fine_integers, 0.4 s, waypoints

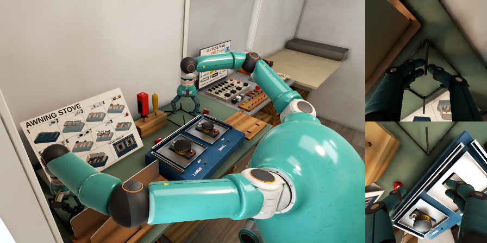R 567 -150 154, 1 0 -100, -78 -62 -1, 81, tips 0 -50 146, 12 48 146, -12 48 146. L 600 469 53, 0 0 -100, 82 57 0, 5, tips 0 11 146, 12 -11 146, -12 -11 146. Base. Camera 47 699 752, 44 -71 -55, -83 -56 5
56671,-15039,15352,-28248,13591,-52,8055,0,-4986,14564,1151,4777,14647,-1151,4781,14649,59976,46931,5306,14604,27781,37,540,0,1138,14567,1151,-1096,14643,-1151,-1128,14642,0,0,0

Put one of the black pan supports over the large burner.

56668,-15039,15356,-28248,13591,-52,8141,0,-4976,14570,1151,4814,14646,-1151,4818,14648,59967,46914,5300,14607,27781,35,0,0,-866,13488,1151,580,13980,-1152,624,13996,-2,3,0
